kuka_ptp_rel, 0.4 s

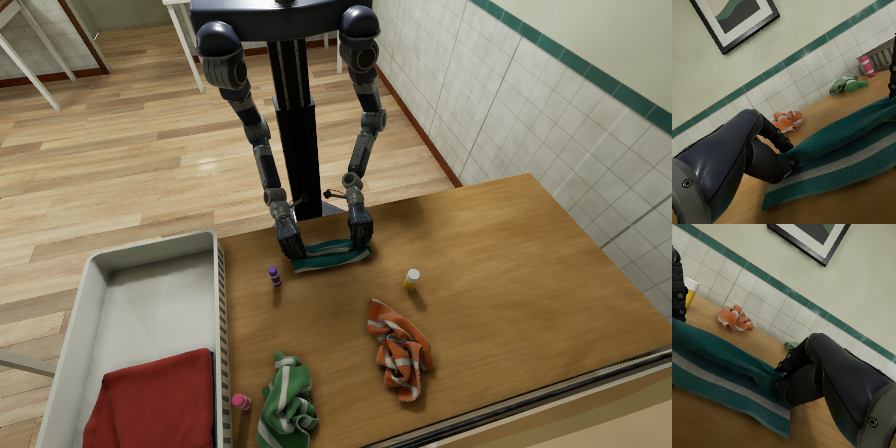R joints 33 -15 -34 82 -34 11 31, 503 -104 844, 66 17 -74, 75 0 67, 1, tips 18 33 124, 22 51 126, 2 47 125, -13 47 121, -28 49 109. L joints 99 15 -136 80 -98 -26 124, 509 87 842, 65 -18 -73, -75 0 -67, 7, tips 20 -29 124, 22 -51 126, 9 -51 128, -13 -48 122, -28 -49 109. Torso joints 670. Base. Camera 1046 -119 1733, -58 15 -80, 26 97 -1

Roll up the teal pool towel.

R: PTP_REL {A1 1.99, A2 -0.76, A3 -0.69, A4 -0.76, A5 -1.34, A6 2.09, A7 0.47}
R: GRIP(0.4)
L: PTP_REL {A1 -2.88, A2 1.08, A3 0.58, A4 -0.46, A5 0.47, A6 -2.14, A7 1.02}
L: GRIP(0.0)
